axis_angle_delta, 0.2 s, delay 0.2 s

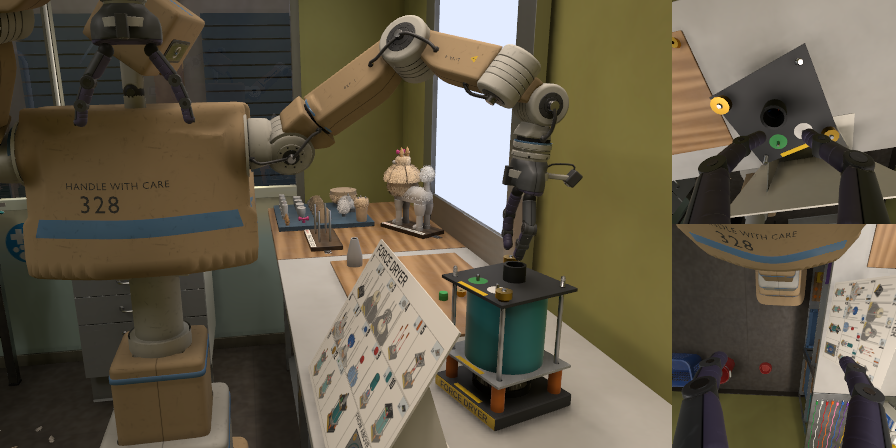R 281 46 524, 0 0 -100, 0 100 0, 126, tips 0 -74 146, 0 74 147. L 285 635 289, -1 -12 -99, 99 -16 1, 41, tips 0 29 146, 0 -28 146. Base. Camera 1141 190 576, -95 16 -26, 17 99 -2

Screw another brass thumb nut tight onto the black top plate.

right position: 0.0 -0.1 0.0
left position: -5.9 4.0 0.6; rotation: -0.14 0.00 0.99 31.2; gripper: 4.1; thumb: 0.0 0.0 0.0; index: 0.0 0.0 0.1
base: 0.0 0.0 0.0
